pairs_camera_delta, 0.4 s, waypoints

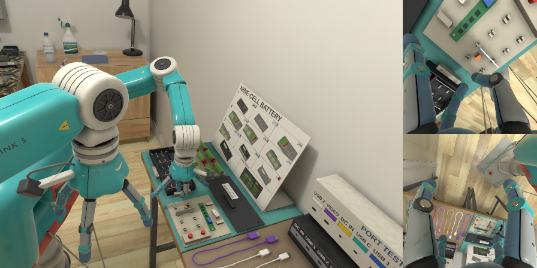R -159 133 454, -11 84 53, 6 -53 85, 126, tips 0 -73 123, 72 0 123, 0 72 123, -72 0 123. L -67 187 903, -12 84 53, 39 53 -75, 12, tips 0 13 123, 92 0 113, 0 -13 123, -93 0 111. Base. Camera 699, 11 -84 -53

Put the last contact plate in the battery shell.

R: position x=+0 y=+0 z=+0 | L: position x=+14 y=+32 z=-32 rotation rx=-0.2 ry=+0.1 rz=-0.2 grip=-1 thumb thumb_x=+0 thumb_y=+0 thumb_z=+0 index index_x=+5 index_y=+0 index_z=-4 middle middle_x=+0 middle_y=+0 middle_z=+1 ring ring_x=-3 ring_y=+0 ring_z=-3 | base forward=+0 left=+0 turn_left=+0.0
